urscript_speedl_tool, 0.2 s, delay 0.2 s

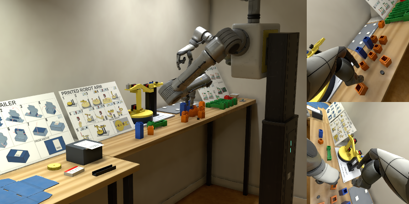R 189 282 2495, 1 100 0, -99 1 -13, 22, tips 14 24 134, 16 78 135, 7 46 80, -11 43 71. L 218 501 2435, 1 100 0, 44 0 -90, 16, tips 15 -28 134, 16 -73 136, 7 -47 80, -11 -43 72. Base. Camera 604, 0 20 98, 100 0 0

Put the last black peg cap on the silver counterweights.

speedl(in_tool([-0.001, -0.001, 0.000, 0.00, 0.00, 0.00]), a=5) # right
rq_move(200) # right
set_thumb([0.000, 0.000, 0.000]) # right
set_index([0.000, 0.000, 0.000]) # right
set_middle([0.000, 0.000, 0.000]) # right
set_ring([0.000, 0.000, 0.000]) # right
speedl(in_tool([0.085, 0.025, 0.082, 0.01, -0.01, -0.25]), a=5) # left
rq_move(218) # left
set_thumb([0.000, 0.000, 0.000]) # left
set_index([0.000, 0.000, 0.000]) # left
set_middle([0.000, 0.000, 0.000]) # left
set_ring([0.000, 0.000, 0.000]) # left
set_base([0.000, 0.000, 0.00])
